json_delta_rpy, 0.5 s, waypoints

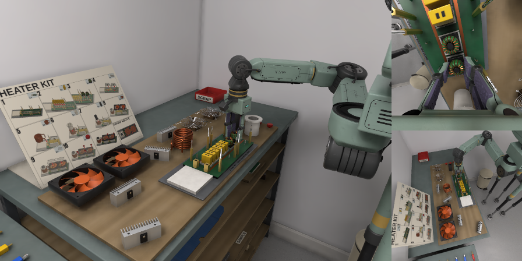R 610 -151 63, -1 -5 -100, 97 -22 0, 31. Base. Camera 203 724 514, 50 -75 -42, -82 -57 4

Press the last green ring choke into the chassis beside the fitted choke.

{"arm": {"position": {"x": 0.4, "y": 1.2, "z": -11.8}, "rotation": {"roll": 0.1, "pitch": -0.1, "yaw": 0.0}, "grip": 0.17}, "base": {"forward": -0.1, "left": 0.0, "turn_left": 0.0}}
